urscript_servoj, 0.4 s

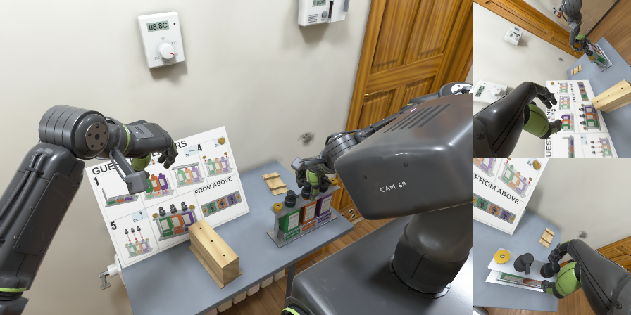R joints 119 49 -111 136 67 -83 102, 402 -171 1055, -1 0 -100, 97 -23 -1, 44, tips 15 18 124, 23 77 125, 7 77 125, -10 41 61, -22 39 55. L joints 118 67 -78 109 113 -70 -29, 442 223 1269, 43 0 -90, -30 94 -14, 31, tips 15 -24 124, 24 -70 125, 6 -70 125, -10 -40 66, -21 -39 60. Torso joints 451. Base. Camera -63 295 1625, 73 -37 -58, -48 -87 -4
servoj([2.0718, 0.8477, -1.9397, 2.3714, 1.1779, -1.4545, 1.7825]) # right
rq_move(138) # right
set_thumb([0.015, 0.018, 0.124]) # right
set_index([0.023, 0.077, 0.125]) # right
set_middle([0.007, 0.077, 0.125]) # right
set_ring([-0.010, 0.041, 0.061]) # right
set_little([-0.022, 0.039, 0.055]) # right
servoj([2.0573, 1.1641, -1.3616, 1.8950, 1.9679, -1.2299, -0.5103]) # left
rq_move(173) # left
set_thumb([0.015, -0.024, 0.124]) # left
set_index([0.024, -0.070, 0.125]) # left
set_middle([0.006, -0.070, 0.125]) # left
set_ring([-0.010, -0.040, 0.066]) # left
set_little([-0.021, -0.039, 0.060]) # left
set_torso([0.451])
set_base([0.000, 0.000, 0.0000])

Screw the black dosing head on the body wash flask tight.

servoj([2.0577, 1.1187, -1.9560, 2.3168, 1.3251, -0.9721, 0.8026]) # right
rq_move(140) # right
set_index([0.023, 0.076, 0.125]) # right
set_ring([-0.010, 0.040, 0.066]) # right
set_little([-0.021, 0.039, 0.058]) # right
servoj([2.0540, 1.1652, -1.3635, 1.8957, 1.9659, -1.2271, -0.5120]) # left
rq_move(171) # left
set_index([0.023, -0.070, 0.125]) # left
set_middle([0.006, -0.069, 0.125]) # left
set_little([-0.021, -0.040, 0.059]) # left
set_torso([0.452])
set_base([0.000, 0.000, -0.0001])
